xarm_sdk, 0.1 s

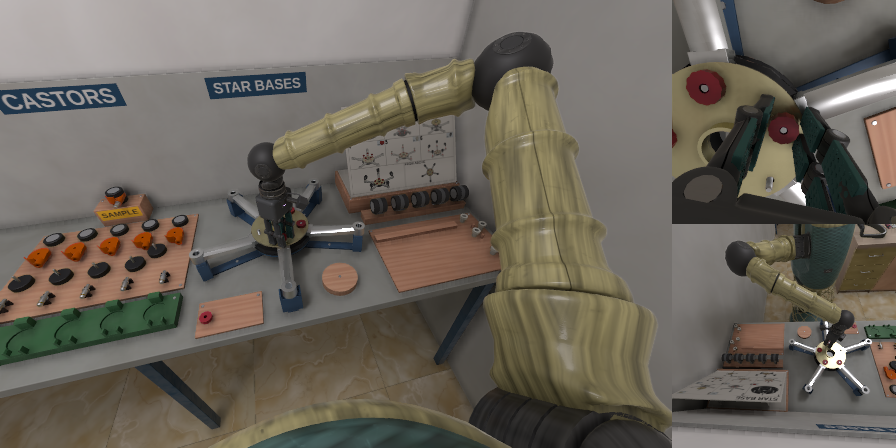R 695 -117 91, 0 0 -100, -64 76 0, 32. Base. Head -24 42. Camera 127 -35 624, 68 -30 -66, -40 -91 0
arm.set_servo_cartesian([694.6, -117.3, 90.9, -179.8, -0.1, -139.8])
arm.set_gripper_position(241)
base.move(0.0, 0.0, 0.0)
head.move(-23.9, 41.5)

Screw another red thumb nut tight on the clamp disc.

arm.set_servo_cartesian([694.2, -116.1, 98.8, -179.8, -0.1, -140.0])
arm.set_gripper_position(311)
head.move(-23.8, 41.5)
